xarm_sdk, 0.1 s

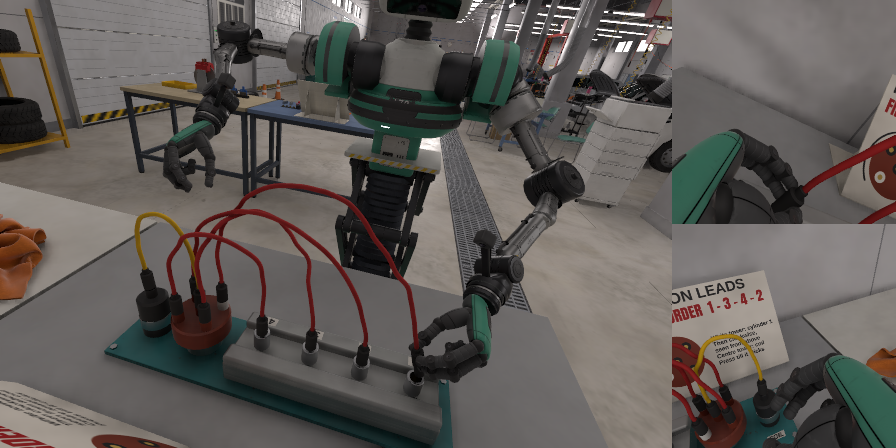R 486 -334 257, 40 53 -75, 80 -61 0, 25, tips 15 27 124, 24 67 126, 6 67 125, -10 40 66, -21 39 60. L 623 146 129, 41 -79 -46, -89 -46 -1, 13, tips 15 -34 124, 23 -61 125, 7 -61 125, -10 -43 56, -22 -42 51. Base. Camera 992 69 523, -86 -19 -48, -28 95 11
right.set_servo_cartesian([486.5, -334.4, 256.7, -179.9, -41.3, 52.6])
right.set_gripper_position(218)
right.move_thumb(15.2, 27.0, 124.3)
right.move_index(24.0, 66.5, 125.5)
right.move_middle(6.1, 66.6, 125.1)
right.move_ring(-9.6, 40.4, 65.9)
right.move_little(-21.4, 38.7, 59.6)
left.set_servo_cartesian([622.7, 145.7, 128.9, -179.2, -62.5, -63.6])
left.set_gripper_position(111)
left.move_thumb(15.3, -33.7, 123.6)
left.move_index(23.3, -61.4, 124.6)
left.move_middle(6.7, -61.1, 124.6)
left.move_ring(-10.0, -43.3, 55.7)
left.move_little(-21.9, -42.2, 50.7)
base.move(0.0, 0.0, 0.0)

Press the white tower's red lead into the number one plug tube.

right.set_servo_cartesian([486.5, -334.6, 256.5, -179.9, -41.3, 52.6])
right.set_gripper_position(219)
right.move_thumb(15.5, 26.9, 124.4)
right.move_middle(6.1, 66.8, 125.8)
right.move_ring(-9.6, 40.4, 66.0)
right.move_little(-20.7, 38.8, 59.1)
left.set_servo_cartesian([626.2, 139.9, 125.5, -179.1, -62.5, -63.5])
left.set_gripper_position(0)
left.move_thumb(18.9, -61.9, 111.5)
left.move_index(21.4, -48.8, 119.8)
left.move_middle(5.3, -44.5, 116.6)
left.move_ring(-10.2, -43.6, 55.5)
left.move_little(-21.6, -42.2, 50.7)
